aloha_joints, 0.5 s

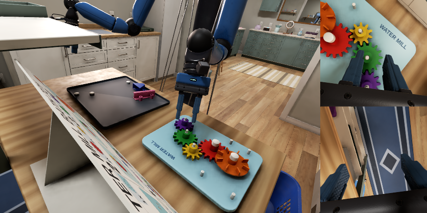R joints 34 17 96 1 -102 151, 489 -489 121, 17 -9 -98, -10 -99 7, 94. L joints 9 5 104 -9 -81 -163, 551 326 99, 43 23 -87, 46 -89 0, 36. Torso joints 781. Camera 938 516 377, -69 -51 -51, -64 76 9
[0.160, 0.083, 1.817, -0.158, -1.418, -2.837, 0.38, 0.600, 0.303, 1.672, 0.024, -1.787, 2.641, 1.00, 0.781]

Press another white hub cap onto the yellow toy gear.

[-0.094, 0.096, 1.811, -0.151, -1.447, -2.824, 0.38, 0.601, 0.303, 1.671, 0.024, -1.787, 2.641, 1.00, 0.781]
